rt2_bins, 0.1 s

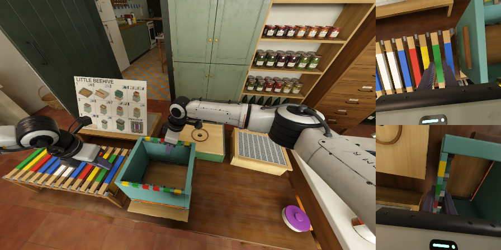R 501 91 156, 3 26 -97, -99 14 0, 18. L 402 335 186, 20 -3 -98, -15 -99 0, 25. Base. Camera 153 0 653, 72 0 -70, 0 -100 0

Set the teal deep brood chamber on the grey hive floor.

0 128 128 125 127 126 128 173 128 128 124 128 128 128 205 128 128 128
